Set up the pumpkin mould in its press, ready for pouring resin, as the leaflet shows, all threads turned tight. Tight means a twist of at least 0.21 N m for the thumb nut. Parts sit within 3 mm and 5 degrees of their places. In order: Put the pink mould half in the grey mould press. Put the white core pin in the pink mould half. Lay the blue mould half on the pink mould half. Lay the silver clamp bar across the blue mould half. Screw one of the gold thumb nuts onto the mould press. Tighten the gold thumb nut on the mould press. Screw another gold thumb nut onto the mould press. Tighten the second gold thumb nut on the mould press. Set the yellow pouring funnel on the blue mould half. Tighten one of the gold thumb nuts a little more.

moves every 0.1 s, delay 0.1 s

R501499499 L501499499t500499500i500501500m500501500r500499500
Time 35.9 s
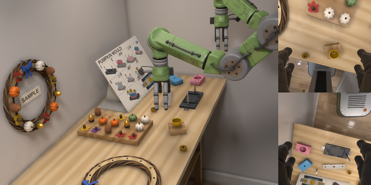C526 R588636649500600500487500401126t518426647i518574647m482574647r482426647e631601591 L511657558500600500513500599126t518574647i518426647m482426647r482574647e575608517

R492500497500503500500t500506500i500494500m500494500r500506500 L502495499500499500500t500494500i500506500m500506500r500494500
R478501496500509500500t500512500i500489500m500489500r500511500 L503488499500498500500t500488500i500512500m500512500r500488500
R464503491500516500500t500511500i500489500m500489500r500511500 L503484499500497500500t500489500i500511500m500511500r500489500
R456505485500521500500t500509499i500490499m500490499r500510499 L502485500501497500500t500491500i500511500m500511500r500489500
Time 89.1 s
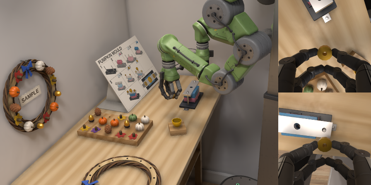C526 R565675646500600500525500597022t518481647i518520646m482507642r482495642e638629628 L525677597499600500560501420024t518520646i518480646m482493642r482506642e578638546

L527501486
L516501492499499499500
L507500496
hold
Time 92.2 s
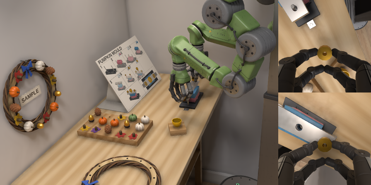C526 R560679649500600500486500599022t518481647i518520646m482507642r482495642e632629629 L532677593500600500561500421024t518520646i518480646m482493642r482506642e583637540

R500502499
R500501499
hold
hold
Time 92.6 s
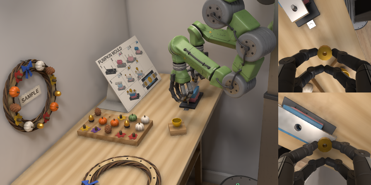C526 R560679650500600500486500599022t518482647i518520646m482507642r482495642e632629629 L532677593500600500561500421024t518520646i518480646m482493642r482506642e583637540

R500501497500517500500t500517493i500477492m500492497r500508496 L500500500
R500501494500535500500i500477491m500491496r500509496
R498501492500549499500
R497501491499557499500
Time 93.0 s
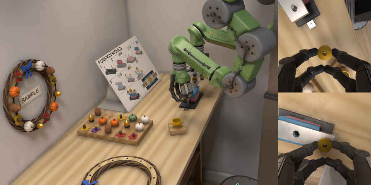C526 R559679648500600500526500596022t518482646i518520646m482507642r482495642e632631629 L532677593500600500561500421024t518520646i518480646m482493642r482506642e583637540

R495501492499561500500
R493501493500562500500
R492501494500562500500e490515501
R491501496500562500500e488515502 Le501497499
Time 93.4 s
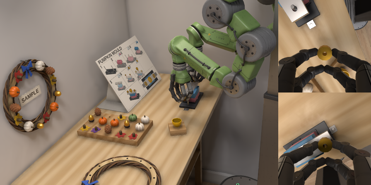C526 R557679645500600500591500542022t518483646i518520646m482507642r482495642e629637630 L532677593500600500561500421024t518520646i518480646m482493642r482506642e583638540

R491501498500562500500e488509502
R490501500499562500500e489505502 Le500496500
R491501502499561500500e490503502
R492500504500561500500
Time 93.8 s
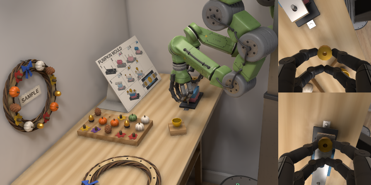C526 R553679645499600500590500457022t518483646i518521646m482507642r482495642e625639631 L532678593500600499561500421024t518520646i518480646m482493642r482506642e583636539

R493501506500562500500e492502502
R495501507500562500500e494499502
R497500508500561500500e496499502
R499501509500561500500e497501502
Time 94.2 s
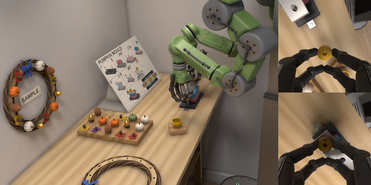C526 R551680648500600500524500403022t518483646i518520646m482507642r482495642e622640631 L532678593500600499561500421024t518520646i518480646m482493642r482506642e583636539

R501501509500561501500i499475490e499501501
R503500508500561501500e501500501
R505501508500562500500i499476491e502500501
R506501507500561500500e503500500
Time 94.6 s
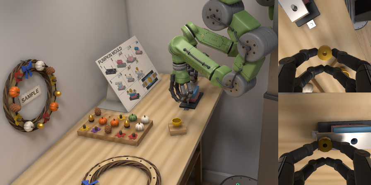C526 R552680652500600500432500426022t518482646i518520646m482507642r482495642e622640632 L532678593500600499561500421024t518520646i518480646m482493642r482506642e583636539

R507501505500561500500e506500499
R508501503500561500500e507500499
R509501501500562500500e508501498
R510501500500561500500e509501498
